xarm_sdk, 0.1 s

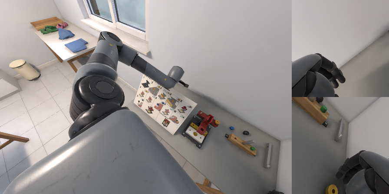R 489 -469 819, -1 -19 -98, 99 -11 1, 42, tips 17 17 123, 26 76 125, 6 76 124, -13 40 66. L 576 321 975, -7 18 -98, -94 -34 1, 35, tips 16 -21 124, 26 -72 125, 6 -73 125, -13 -40 67. Base. Head 50 55. Camera 96 55 1534, 37 44 -82, 77 -64 0
right.set_servo_cartesian([488.8, -469.5, 819.3, 179.5, 11.1, 83.4])
right.set_gripper_position(373)
right.move_thumb(17.0, 17.5, 123.5)
right.move_index(26.2, 76.0, 125.0)
right.move_middle(5.6, 76.2, 124.4)
right.move_ring(-13.1, 40.1, 66.3)
left.set_servo_cartesian([576.0, 321.0, 975.5, 179.7, 11.0, -70.1])
left.set_gripper_position(306)
left.move_thumb(16.5, -21.5, 123.6)
left.move_index(25.8, -72.4, 124.6)
left.move_middle(5.6, -72.6, 124.7)
left.move_ring(-13.1, -40.3, 66.9)
base.move(0.0, 0.0, 0.0)
head.move(50.3, 55.0)

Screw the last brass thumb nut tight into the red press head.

right.set_servo_cartesian([486.2, -468.6, 808.7, 179.9, 10.9, 83.5])
right.set_gripper_position(372)
right.move_thumb(17.1, 17.5, 123.5)
right.move_index(25.9, 76.1, 125.0)
right.move_middle(5.6, 76.2, 124.3)
right.move_ring(-13.2, 40.1, 66.4)
left.set_servo_cartesian([576.0, 321.2, 975.5, 179.7, 11.0, -70.1])
left.set_gripper_position(305)
left.move_thumb(16.6, -21.6, 123.7)
left.move_index(26.2, -72.3, 124.6)
left.move_middle(5.6, -72.9, 125.0)
left.move_ring(-13.1, -40.3, 67.0)
